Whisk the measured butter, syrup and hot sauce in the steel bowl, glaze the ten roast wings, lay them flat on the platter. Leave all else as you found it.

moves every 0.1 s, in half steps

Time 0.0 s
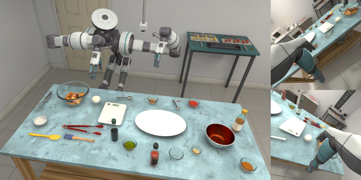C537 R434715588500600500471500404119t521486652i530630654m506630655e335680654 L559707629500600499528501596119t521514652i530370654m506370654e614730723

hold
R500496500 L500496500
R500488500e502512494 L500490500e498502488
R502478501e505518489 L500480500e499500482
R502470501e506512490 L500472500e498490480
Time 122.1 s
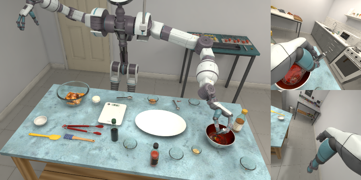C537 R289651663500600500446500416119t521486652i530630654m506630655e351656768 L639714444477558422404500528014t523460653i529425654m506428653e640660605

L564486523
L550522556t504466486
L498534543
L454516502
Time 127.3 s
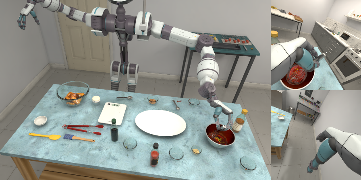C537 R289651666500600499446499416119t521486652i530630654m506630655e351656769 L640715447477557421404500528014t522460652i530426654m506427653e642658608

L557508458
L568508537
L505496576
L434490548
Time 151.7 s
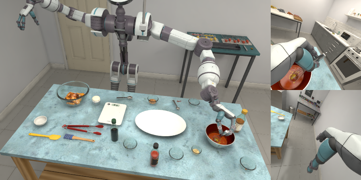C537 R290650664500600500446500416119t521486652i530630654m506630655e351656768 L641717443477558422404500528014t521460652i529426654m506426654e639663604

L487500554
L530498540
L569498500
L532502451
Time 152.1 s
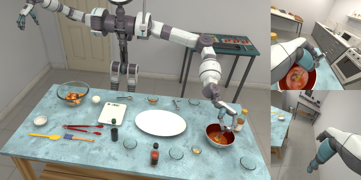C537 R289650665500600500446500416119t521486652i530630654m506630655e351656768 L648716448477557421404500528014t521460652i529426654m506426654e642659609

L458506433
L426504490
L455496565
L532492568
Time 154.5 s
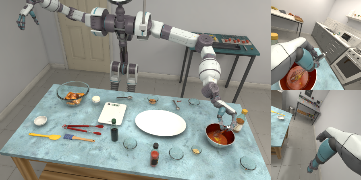C537 R289650666500600499446500416119t521486652i530630654m506630655e351656768 L648715449477557421404501528013t522460652i529425654m505427653e642659609

L465510424
L427510482
L452498563
L530486572
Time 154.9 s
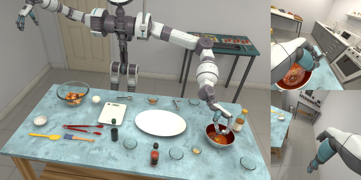C537 R289651662500600500446501416119t521486652i530630654m506630655e351656768 L638718448478558422404500528013t522460652i529426654m505427653e641661608

L581488519
L543500450t503467487e481526462
L463510422e468544444
L425510482e495508491
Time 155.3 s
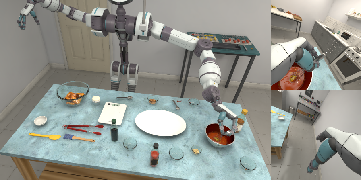C537 R290650664500600500446500416119t521486652i530630654m506630655e351656769 L641718441476558422404499529013t522460652i529426654m505427653e639664604

L454496563
L531490574
L581488519
L543500450
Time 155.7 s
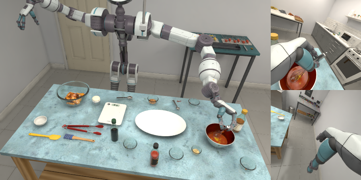C537 R289650666500600499446499416119t521486652i530630654m506630655e351656768 L648715449477557421404501528013t522460652i529426654m505427653e642659610

L465512422
L427512482
L450498564
L516486570
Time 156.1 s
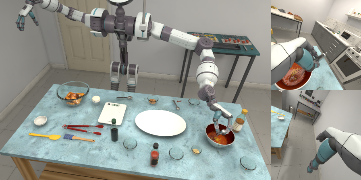C537 R289651662500600500446501416119t521486652i530630654m506630655e351656768 L638718448478558422404500528013t522460652i529426654m505427653e641661608

L561490520
L545502474
L494510460
L470508470e492508483
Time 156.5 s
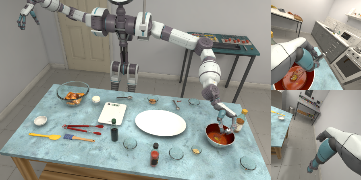C537 R290650664500600500446500416119t521486652i530630654m506630655e351656769 L643718445476558422404499529013t522460652i529426654m505427653e641662607

hold
hold
L502494512
hold
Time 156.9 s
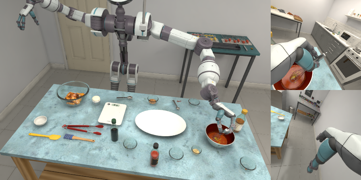C537 R289650665500600500446500416119t521486652i530630654m506630655e351656768 L642716446477557421404500528013t522460652i529426654m505427653e640662606

hold
hold
hold
hold
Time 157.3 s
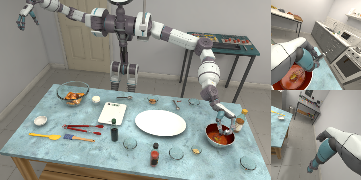C537 R290650663500600500446500416119t521486652i530630654m506630655e351656768 L642717444477558422404500528013t522460652i529426654m505427653e640662606

hold
hold
hold
L500502498
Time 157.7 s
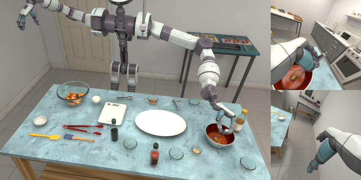C537 R290650664500600500446500416119t521486652i530630654m506630655e351656768 L642717445477558422404500528013t522460652i529426654m505427653e640662606

hold
hold
hold
hold
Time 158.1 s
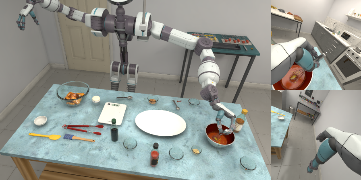C537 R289650664500600500446500416119t521486652i530630654m506630655e351656768 L642717445477558422404500528013t522460652i529426654m505427653e640662606

hold
L503500490
L505498489
L499498522
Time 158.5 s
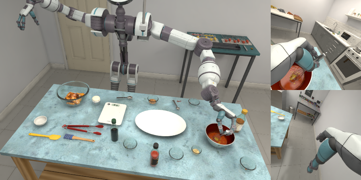C537 R290650664500600500446500416119t521486652i530630654m506630655e351656768 L642717444477558422404500528013t522460652i529426654m505427653e640663605

L495494553
L505476505t502467487m502513494
L511462446
L495492480
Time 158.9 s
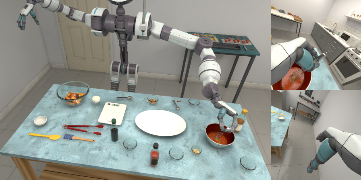C537 R290650665500600500446500416119t521486652i530630654m506630655e351656768 L643712443477557422404500528014t521460652i529426654m507427654e640662606

L483530553
L499532524
L520504453
L501478478
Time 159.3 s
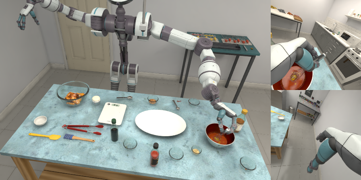C537 R290650665500600499446500416119t521486652i530630654m506630655e351656768 L644715443477557422404500529014t521460652i529426654m507427654e640663606

L476470546
L497488521
L524518456e476538459
L505534479e487524478
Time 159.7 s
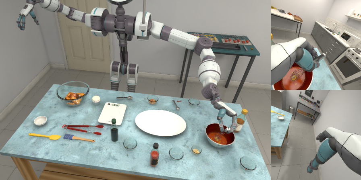C537 R289651665500600500446500416119t521486652i530630654m506630655e351656768 L644715444477558422404500529014t521460652i529426654m507427654e640662606

L471514540
L495484521
L531460459
L507482481
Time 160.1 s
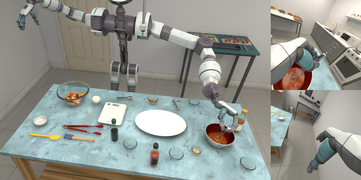C537 R289650665500600500446500416119t521486652i530630654m506630655e351656768 L645711443477557421404500528014t521460652i529426654m507427654e641661607

L461526540
L489536520
L539508460
L513480480
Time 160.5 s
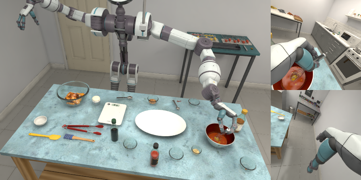C537 R289650665500600500446500416119t521486652i530630654m506630655e351656768 L645716444477558422404500528014t521460652i529426654m507427654e640663606

L459470536
L485486520
L542516470e484524472
L514532484t504467487m499513494
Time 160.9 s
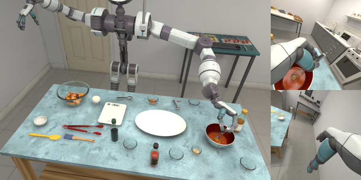C537 R289651665500600500446500416119t521486652i530630654m506630655e351656768 L645715445477558422404500528014t521460652i529426654m507427654e640662607

L455516526
L484484514
L547460475
L518482487
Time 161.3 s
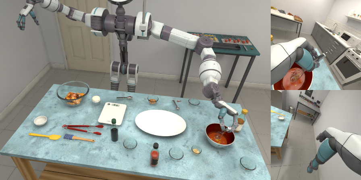C537 R289650664500600500446500416119t521486652i530630654m506630655e351656768 L646712445477557421404500528013t521460652i529426654m505427654e641661607

L449526525
L480536513
L551510477
L522478485
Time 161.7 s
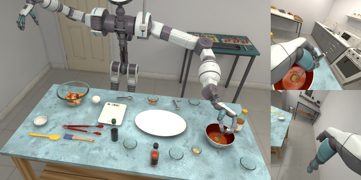C537 R289650664500600500446500416119t521486652i530630654m506630655e351656768 L646716445477558422404500528013t521460652i529426654m505427654e641662607

L448468517
L478486513e507480507
L551518489e494506489
L523530491
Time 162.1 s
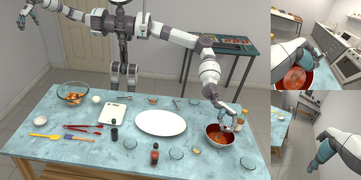C537 R289651664501600500446500416119t521486652i530630654m506630655e351656768 L646715446477558422404500528013t521460652i529426654m505427654e641661607

L449512507
L479484507
L554464494
L523482495
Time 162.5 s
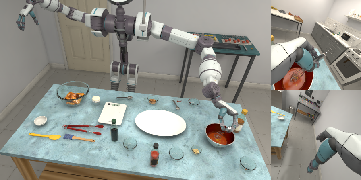C537 R289651664500600500446500416119t521486652i530630654m506630655e351656768 L647712446477558421404500528013t521460652i529426654m505427654e641660608

L442524504
L464536505
L544510498
L542476496
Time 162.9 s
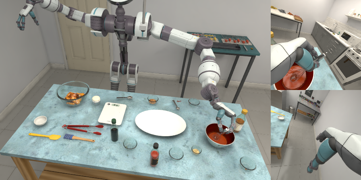C537 R289651663500600500446500416119t521486652i530630654m506630655e351656768 L645716446477558422404500528013t521460652i529426654m505427654e641662608

L480462499
L456468500
L474484500
hold
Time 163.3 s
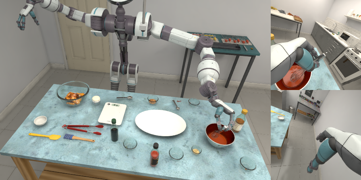C537 R289651664500600500446500416119t521486652i530630654m506630655e351656768 L639711446477558422404500528013t521460652i529426654m505427654e641661608

hold
hold
hold
L500498502
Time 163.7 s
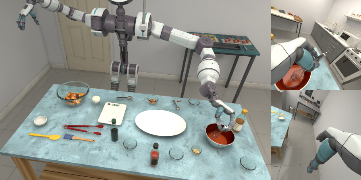C537 R290650664500600500446500416119t521486652i530630654m506630655e351656768 L639711446477558422404500528013t521460652i529426654m505427654e641661608

L503496504
L505496503
L505496503
hold
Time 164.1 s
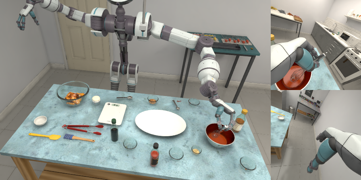C537 R289650664500600500446500416119t521486652i530630654m506630655e351656768 L640710447477558422404500528013t521460652i529426654m505427654e641660608

hold
hold
hold
L533522507
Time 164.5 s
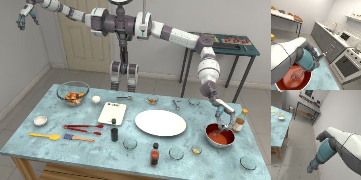C537 R289650664500600500446500416119t521486652i530630654m506630655e351656768 L640711447477558422404500528013t521460652i529426654m505427654e642660608

L555542515
L512538531
L450516529
L448500475e486520474
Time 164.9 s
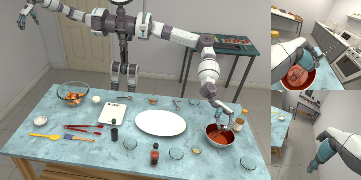C537 R290650664500600500446500416119t521486652i530630654m506630655e351656768 L640717451477557421404500528013t521460652i529426654m505427654e643659611

L495498422t503468487
L550500455
L573506530
L518498572
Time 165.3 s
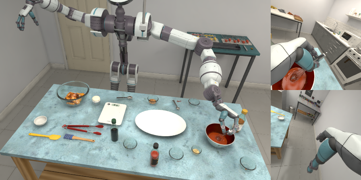C537 R289651662500600500446500416119t521486652i530630654m506630655e351656768 L649717447477558422404500528013t521460652i529426654m505427654e641662607

L439492555
L431496479
L484500417
L547508447
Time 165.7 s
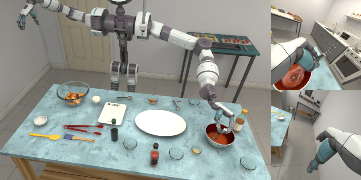C537 R289651665500600500446500416119t521486652i530630654m506630655e351656769 L640716443477558422404500528014t521460652i529426654m505427654e640664606

L574508526
L520496572
L440490559
L431494481e486524472
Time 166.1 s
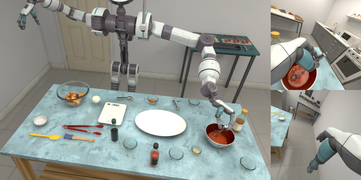C537 R291650665500600499446499416119t521486652i530630654m506630655e351656768 L641716453477557421404500528014t521460652i529426654m505427654e643658611

L484500415e465554436
L547508443
L572508522
L520500572
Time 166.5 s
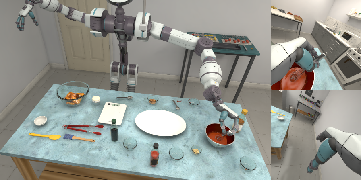C537 R289651661500600500446501416119t521486652i530630654m506630655e351656768 L649718446477558422404500528013t521460652i529426654m505427654e641662607

L438490559
L429492482
L484500415
L547510443
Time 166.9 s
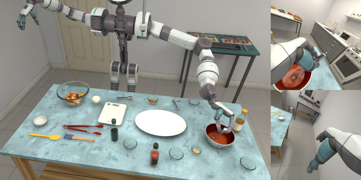C537 R289651665501600500446500416119t521486652i530630654m506630655e351656769 L640716443477558422404500528014t521460652i529426654m505427654e640664606

L572510522
L520496572
L440488559
L431494481e486522474
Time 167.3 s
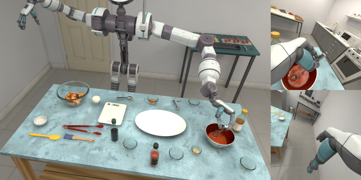C537 R291650666500600499446499416119t521486652i530630654m506630655e351656768 L641715453477557421404500528013t521460652i529426654m505427654e643658611

L482500416
L545510443
L572508522
L520496572
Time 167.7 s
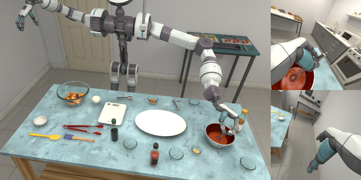C537 R289650661500600500446501416119t521486652i530630654m506630655e351656768 L649718446477558422404500528013t521460652i529426654m505427654e641662607

L440490559
L429494482
L482500414
L547510443
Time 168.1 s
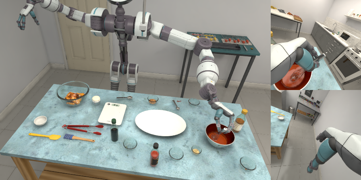C537 R289651665501600500446500416119t521486652i530630654m506630655e351656769 L640716443477558422404500528013t521460652i529426654m505427654e640664606

L574510522
L520496572
L438488559
L429494482e484526472
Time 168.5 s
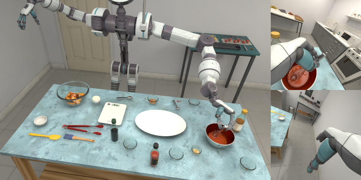C537 R291650666500600499446499416119t521486652i530630654m506630655e351656768 L641715453477557421404500528013t521460652i529426654m505427654e643658611

L484502413
L546510441
L574514522
L527498563
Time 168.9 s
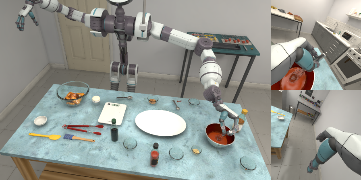C537 R289651661500600500446501416119t521486652i530630654m506630655e351656768 L649718446477558422404500528013t521460652i529426654m505427654e641662607

L454488549
L442494502
L481502462
L506508457
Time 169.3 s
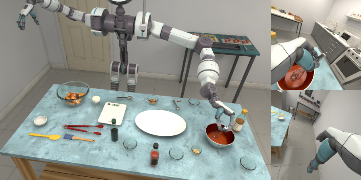C537 R289651665501600500446500416119t521486652i530630654m506630655e351656769 L642716447477558422404500528013t521460652i529426654m505427654e641662609

hold
L506498499
hold
hold
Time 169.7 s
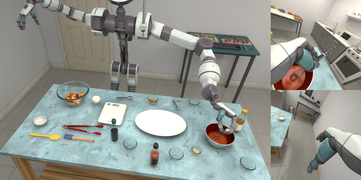C537 R290650664500600500446500416119t521486652i530630654m506630655e351656768 L643716446477557422404500528013t521460652i529426654m505427654e640663607

hold
hold
L499506494
L499504496
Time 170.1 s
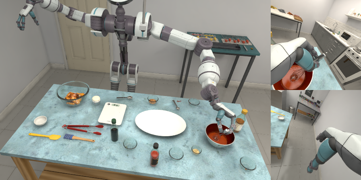C537 R289650663500600500446500416119t521486652i530630654m506630655e351656768 L642717445477558422404500528013t521460652i529426654m505427654e640663607

L498500498
hold
hold
hold
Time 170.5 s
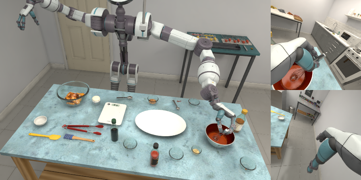C537 R289650664500600500446500416119t521486652i530630654m506630655e351656768 L642717445477558422404500528013t521460652i529426654m505427654e640664607

hold
hold
hold
hold
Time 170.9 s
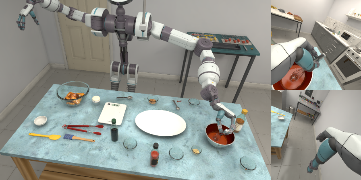C537 R290650664500600500446500416119t521486652i530630654m506630655e351656768 L642717445477558422404500528013t521460652i529426654m505427654e640664606

hold
hold
hold
hold
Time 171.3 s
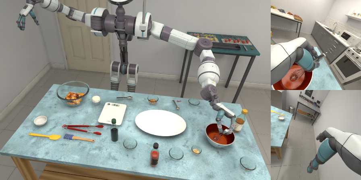C537 R289650664500600500446500416119t521486652i530630654m506630655e351656768 L642717445477558422404500528013t521460652i529426654m505427654e640664606

hold
hold
hold
hold
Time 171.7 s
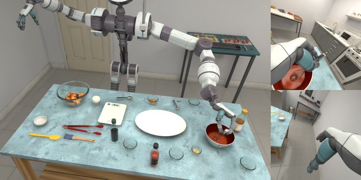C537 R290650664500600500446500416119t521486652i530630654m506630655e351656768 L642717445477558422404500528013t521460652i529426654m505427654e640664606

hold
hold
Lt502468487i500522490m502513493
hold
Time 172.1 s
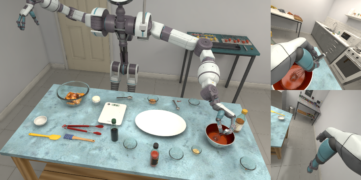C537 R290650664500600500446500416119t521486652i530630654m506630655e351656768 L642717445477558422404500528013t521460652i529426654m506427654e640664606

hold
hold
hold
hold
